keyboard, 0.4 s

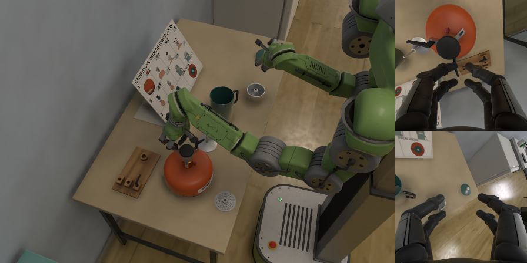R 250 1054 1087, -7 67 74, 60 -57 56, 63, tips 18 -39 147, 18 40 147, -18 39 146, -18 -39 146. L -118 1105 709, -18 98 8, -69 -7 -72, 13, tips 19 15 146, 18 -15 146, -18 -14 146, -18 15 146. Base. Camera 1382, -2 83 56, 100 3 0

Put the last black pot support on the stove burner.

L> d12 r4 s39 k4 e26 j19 z2 thumb 0 1 0 middle 0 -1 0 ring 0 1 0
